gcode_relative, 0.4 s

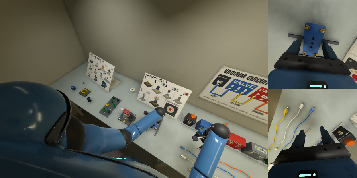R 436 -278 162, 0 0 -100, 71 70 0, 54. L 486 43 24, 1 12 -99, 99 -10 -1, 73. Base. Camera 100 33 916, 57 28 -77, 44 -90 0

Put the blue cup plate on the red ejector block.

T2 G91 G1 X0.1 Y-0.1 Z-2.3 A0.0 B0.0 C0.0 S32.8
